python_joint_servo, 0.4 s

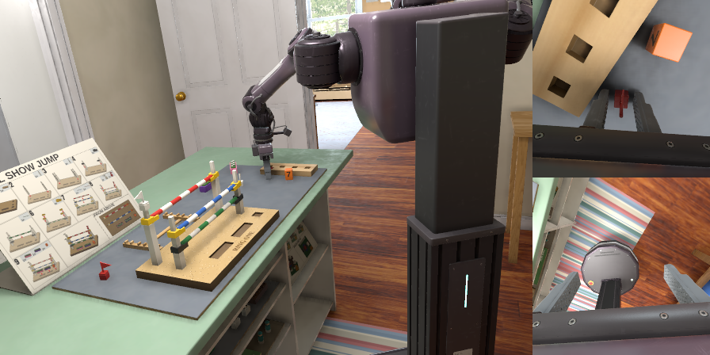R joints 122 36 -106 113 -84 25 165, 420 -136 1099, 0 0 -100, 0 -100 0, 110. L joints 94 -12 133 63 52 21 -61, 579 302 844, 0 0 -100, -100 7 0, 32. Torso joints 766. Base. Camera -910 471 1379, 93 -10 -34, -15 -98 -11
right.servo_j([2.129, 0.631, -1.848, 1.980, -1.457, 0.432, 2.881])
right.gripper.move(0.110)
left.servo_j([1.639, -0.208, 2.326, 1.101, 0.916, 0.373, -1.059])
left.gripper.move(0.032)
torso.move(0.766)
base.move(0.000, 0.000, 0.000)

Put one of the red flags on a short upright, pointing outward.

left.servo_j([1.640, -0.211, 2.324, 1.106, 0.915, 0.369, -1.061])
left.gripper.move(0.010)
